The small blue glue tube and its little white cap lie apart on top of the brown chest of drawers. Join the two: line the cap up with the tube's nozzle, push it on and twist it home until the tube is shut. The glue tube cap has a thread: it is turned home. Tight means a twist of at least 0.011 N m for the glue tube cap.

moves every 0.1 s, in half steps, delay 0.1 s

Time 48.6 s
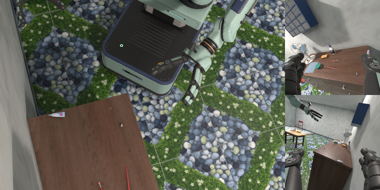C569 R431866466555507417420479444152t500408677i515590678m485590678e432788557 L556833378432529432442536573152t500592677i515409678m485409678e638755483

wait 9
R500500498502500500500
R503502492508504499500t500504500i500497500m500497500 L503506492496500494500t500496500i500504500m500504500
R506504480518508497500t500507500i500493500m500493500 L503514484493500485500t500493500i500508500m500508500
R511508461535518495500t500509500i500490500m500490500 L506524472490502473500t500490500i500510500m500510500
R516510445549526494500t500510500i500490500m500490500 L509534463485504463500t500490500i500510500m500510500
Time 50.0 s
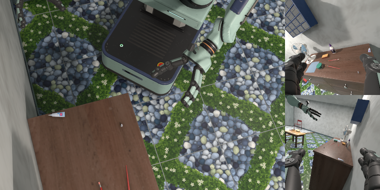C569 R432867463552514416417486446148t500414677i515584679m485584679e436783555 L556835376434532432445543572148t500586677i515416678m485416678e637756481

R519512439553532494500t500509500i500490500m500490500 L511540461485506459500t500491500i500510500m500510500
R517514439551534494500t500507499i500490499m500490499 L511540463485506457500t500493500i500510500m500510500
R515514443549536494500t500506499i500490499m500490499 L509536467487508459500t500494500i500510500m500510500
R514514447544536496500t500506500i500490500m500490500 L506536472489508461500t500494500i500510500m500510500
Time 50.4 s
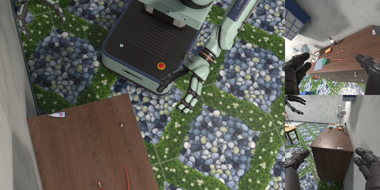C569 R435870450535542416407507464123t500425677i515570678m485570678e449771549 L559843368442543430465564568123t500575677i515429678m485429678e633757475

R514512449540536497500t500507500i500490500m500490500 L506534474491508463500t500493500i500511500m500511500
R512512455534534499500t500508500i500489500m500489500 L504530480493510467500t500493500i500511500m500511500
R511510461528530500500t500508500i500489500m500489500 L503526484494510473500t500492500i500511500m500511500
R511510465526528500500t500508500i500489500m500489500 L505524484496508476500t500492500i500511500m500511500
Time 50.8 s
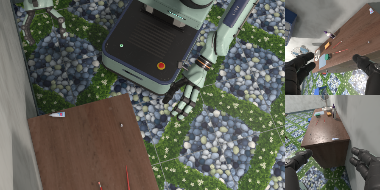C569 R437874440518562424402517491101t500434677i515558678m485558678e458766545 L560850363449552431487574566101t500566677i515442678m485442678e628758470

R511508465524528500500t500508500i500489497m500489497 L503522486496508478500t500491500i500511500m500511500
R509508469520526500500t500509500i500488492m500488492 L501520490496508480500t500491500i500511500m500511500
R506506472516522501500t500509500i500489488m500489488 L503518492497508482500t500491500i500512500m500512500
R506508474514520501500t500509500i500490486m500490486 L500516494497508484500t500492500i500512500m500512500
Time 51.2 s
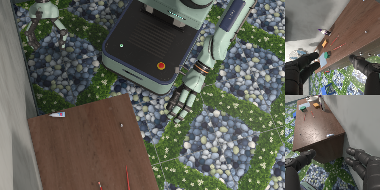C569 R439876434505574432402517512075t500444677i515542672m485542672e464763538 L560855361453557433503577564077t500555677i515456678m485456678e625758467

R508508475514520501500t500510495i500491490m500491490 L503516492499508484500t500491500i500512500m500512500
R508508473516522501500t500510490i500490495m500490495e552494446 L501516492499508484500t500490500i500511500m500511500
R508508473516522501500t500510485i500490498m500490498 L500516494497508484500t500489500i500511500m500511500
R506510472514524501500t500510487i500494500m500494500 L498518496497510484500t500489500i500511500m500511500
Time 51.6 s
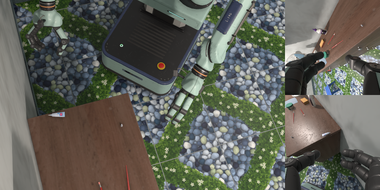C569 R440878429495580440405515527049t500458669i515530660m485530660e475762527 L561859359456562435516577562051t500544677i515470678m485470678e623759465

R506510472514524503500t500510492i500496500m500496500e580502430 L498518494499510482500t500489500i500507500m500507500
R508510473514524503500t500508497e584508428 L500518494499510482500t500489499i500506499m500506499
R508510473514524503500t500506500e590516427 L498516496499512484500t500489499i500505499m500505499
R507512468514528505500t500505500e599526422 L498518496499514482500t500489500i500504500m500504500
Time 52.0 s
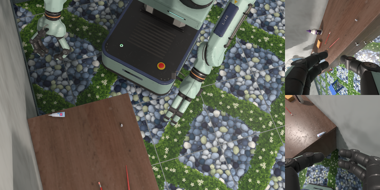C569 R441880424486585449410511542033t500469658i515525660m485524660e487763516 L561862358459566437529575560030t500532677i515479678m485479678e622760463

R509514465515532507500t500504500e607540414 L498524496500516480500t500497499i500502499m500502499
R511516461515534507500e611554411 L494526498500516478500t500490496i500510497m500510497
R509516461515536507500e605568414 L496524498500518478500t500498500i500500501m500500501
R509518459515536509500e595578419 L494524500500520478500t500498501i500498501m500498501
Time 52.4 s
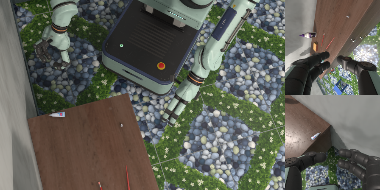C569 R442883416472589464423502564027t500474659i515524660m485524660e513774495 L560868357463572442548569555011t500520674i515486676m485486676e624764457

R509518457515538511500e580586424 L496526500500522478500t500502501i500498501m500498501
R509520457515538511500e564592429 L490526501500522480500t500499501i500498500m500498500
R508522454513538513500e543596435 L490528503502526478500
R510526449511536513500e525600438 L488530505502530476500
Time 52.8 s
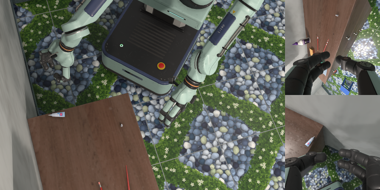C569 R444887408459590484443489581027t500474659i515524660m485524660e526792480 L559873358465578447566560545014t500520676i515483678m485483678e626768452

R511532443509530513500e509604441 L486534505502534474500
R509536441505518508500 L481536509504538472500
R507538440504508504500 L479538512504542472500
R507540440 L475534514504546476500
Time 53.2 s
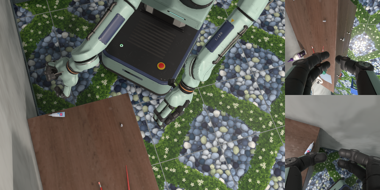C569 R446893396450587497460480590027t500474659i515524660m485524660e525812470 L556881359469585458586544526014t500519677i515482678m485482678e627775444

R507544440 L473534516506548478500
R503546442498500500500 L472532518506548480500
R500548448 L470530520505548484500
R498548454 L468526520505546488500
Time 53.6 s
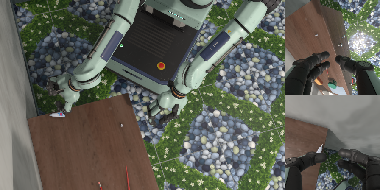C569 R447901385450586498461479590027t500474659i515524660m485524660e518824465 L551887363470591470595531500014t500519677i515482678m485482678e627780438

R497544462 L472524518505540490500
R496536474 L479516514502530494500
R495524486 L485508511502520496500
hold
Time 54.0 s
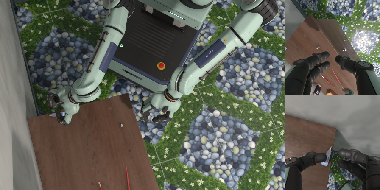C569 R447911377450587498461479590027t500474659i515524660m485524660e506841463 L545892367470594482593524472014t500519677i515482678m485482678e625788432

L498502502
hold
hold
R498506494
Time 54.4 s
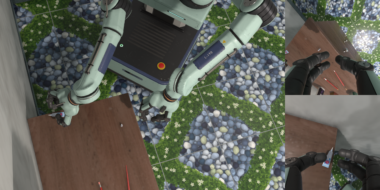C569 R446912377450587498461480590027t500474659i515524660m485524660e506841463 L544893367470594483592524470014t500519677i515482678m485482678e625788431

R497514492498498502500
R496528494498498504500
R500536496498500504500
R500534498
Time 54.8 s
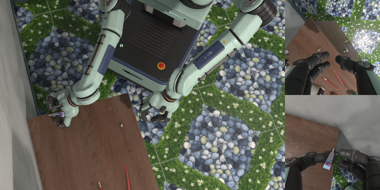C569 R446915375449586496461480590027t500474659i515524660m485524660e505845463 L544893367470594483592524470014t500519677i515482678m485482678e625788432

R498524498
hold
hold
R500500500
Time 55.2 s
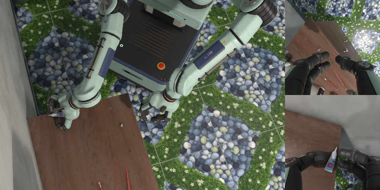C569 R446920375448585496461480590027t500474659i515524660m485524660e504848463 L544893367470594483592524470014t500519677i515482678m485482678e625788432

R500500500
hold
R500502500
R500506500
R500510500
R500510500
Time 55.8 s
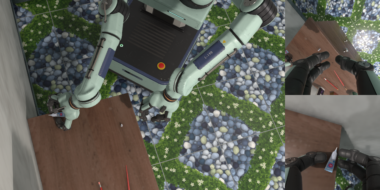C569 R446921375448585496461480590027t500474659i515524660m485524660e504849463 L544893367470594483592524470014t500519677i515482678m485482678e625788432

R500512500
R500512500
R500500500
R500498502t500499501
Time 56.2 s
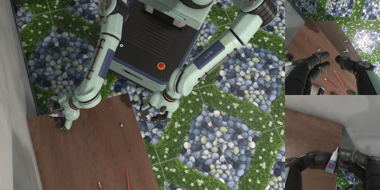C569 R446922375448585496461480590026t500475658i515524660m485524660e503850463 L544893367470594483592524470014t500519677i515482678m485482678e625788432

hold
hold
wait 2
Rt500501500i500498500m500498500
R500498500t500505500i500495500m500495500
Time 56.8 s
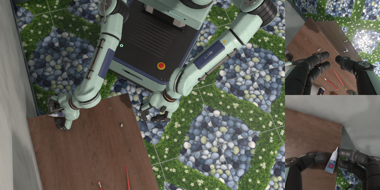C569 R446922375448585496461480590026t500475659i515524660m485524660e504849463 L544893367470594483592524470014t500519677i515482678m485482678e625788432

Ri500495500m500495500
Rt500504500i500495500m500495500
Rt500503500i500495500m500495500
Rt500503500i500496500m500496500
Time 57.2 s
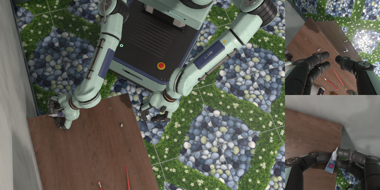C569 R446922375448585496461480590016t500480659i515518660m485518660e504849463 L544893367470594483592524470014t500519677i515482678m485482678e625788432

Rt500503500
Rt500500499i500499499m500499499
R508500503t500502499i500497499m500497499
R516500503t500503497i500496498m500496498
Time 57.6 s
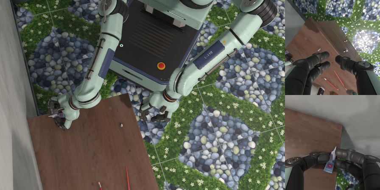C569 R446922375448585496461480590011t500482658i515515660m485515660e505849463 L544893367470594483592524470014t500519677i515482678m485482678e625788432

R530498504t500504498m500495498
R540498505i500497499
R550498506
R552500508t500503499i500499500
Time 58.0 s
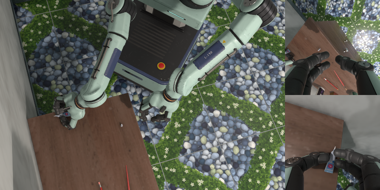C569 R453921376448585496461480590008t500482658i515511658m485516660e511845462 L544893367470594483592524470014t500519677i515482678m485482678e625788432

R552500508i500500501m500495498
R550500508t500502499i500501501m500496498
R552500508m500496499
R552500508t500501500i500501501m500497499
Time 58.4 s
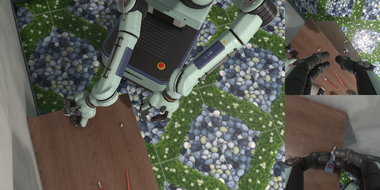C569 R465921378448585496461480590008t500482658i515511659m485515660e524841463 L544893367470594483592524470014t500519677i515482678m485482678e625788432

R550500506i500502501
R546500506
R536500505
R522500504t500500499m500498499
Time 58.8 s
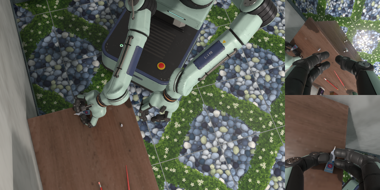C569 R474921379448585496461480590009t500482659i515513660m485515661e531839465 L544893367470594483592524470014t500519677i515482678m485482678e625788432

hold
R502500500
Rt500501500
hold
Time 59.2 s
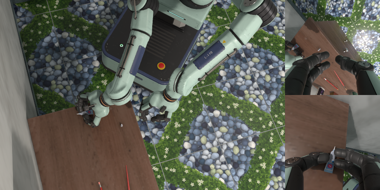C569 R475921379448585496461480590010t500482658i515513660m485515660e532839465 L544893367470594483592524470014t500519677i515482678m485482678e625788432

hold
Rm500499500
Rt500500499m500499500
Rt500499500m500501500
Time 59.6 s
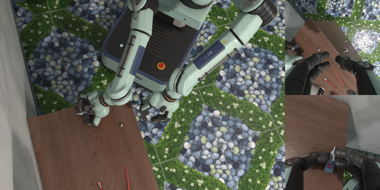C569 R475921379448585496461480590009t500482659i515513660m485515661e532839465 L544893367470594483592524470014t500519677i515482678m485482678e625788432

Ri500501500
Rt500498500i500502500m500502500
Rt500496500i500506500m500505500
Rt500493500i500509500m500507500
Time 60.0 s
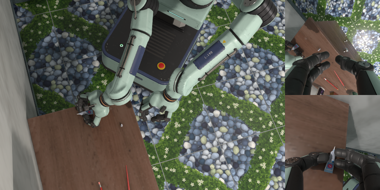C569 R475921379448585496461480590014t500479658i515515660m485517661e532839465 L544893367470594483592524470014t500519677i515482678m485482678e625788432

Rt500491500i500511500m500510499
Rt500494500
Rt500498500i500505500m500504500
hold
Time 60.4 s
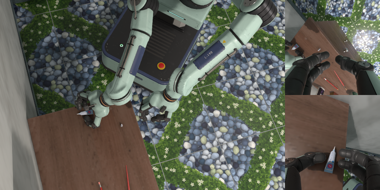C569 R475921379448585496461480590032t500472658i515526660m485526660e532839465 L544893367470594483592524470014t500519677i515482678m485482678e625788432

hold
R500498500
R500496500500500498500
R500490502497504488500
R500486502496510474500
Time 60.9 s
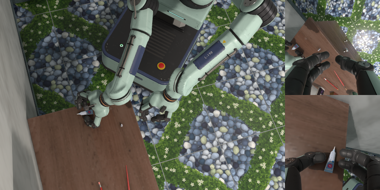C569 R476921379451587496461482590032t500472659i515527660m485526660e531837465 L544893367470594483592524470014t500519677i515482678m485482678e625788432

R502484502495516461500
R506488504496520450500
R508492505496522446500
R508498505498524448500
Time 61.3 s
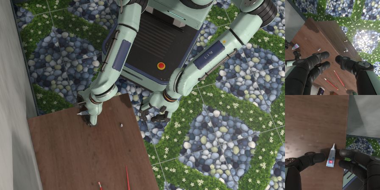C569 R477918380480598498471496595032t500472658i515527660m485526660e516831464 L544893367470594483592524470014t500519677i515482678m485482678e625788432

R506502502499518458500
R504504502500512472500
hold
R502502500500502494500
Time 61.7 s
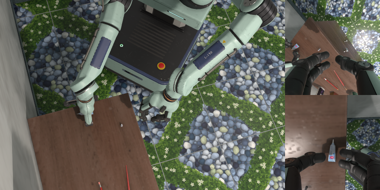C569 R479919380501600499480502598032t500472658i515527660m485526660e505832464 L544893367470594483592524470014t500519677i515482678m485482678e625788432

R500502500500500498500
hold
hold
hold
R500502500
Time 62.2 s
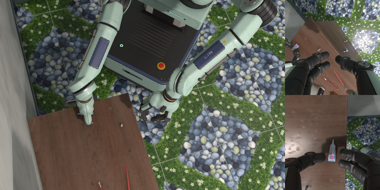C569 R479919380502600499480502598032t500472658i515527660m485526660e505833464 L544893367470594483592524470014t500519677i515482678m485482678e625788432

R498506502500502500500
R498510502
R500510500
R500510500
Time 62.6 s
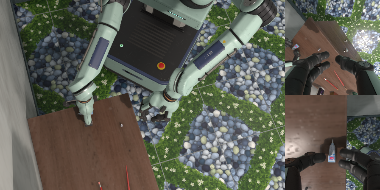C569 R479921380502600499481502598032t500472658i515527660m485526660e505833464 L544893367470594483592524470014t500519677i515482678m485482678e625788432

R500508500
R500510500
R500510500
R500510500
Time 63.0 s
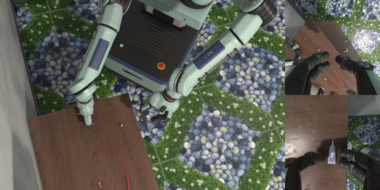C569 R479923380502600499481502598032t500472658i515527660m485526660e504835464 L544893367470594483592524470014t500519677i515482678m485482678e625788432

R500508500
R500510500
R500500500
hold
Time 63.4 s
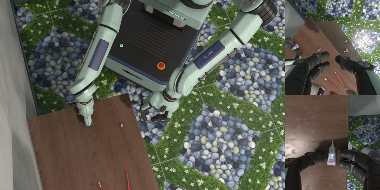C569 R479924380502600499481502598031t500472658i515526659m485526660e504835463 L544893367470594483592524470014t500519677i515482678m485482678e625788432

hold
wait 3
Rt500505500i500497500m500497500
Rt500507500i500496500m500495500
Ri500496500m500495500
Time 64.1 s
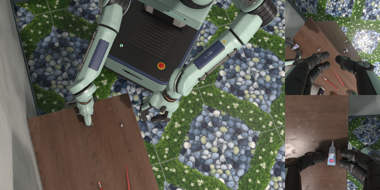C569 R479924380502600499481502598028t500475659i515525660m485525660e504835463 L544893367470594483592524470014t500519677i515482678m485482678e625788432

Ri500496500m500495500
Rt500502500i500496500m500495500
Rt500502500i500496501m500495500
Rt500503500i500496501m500495500
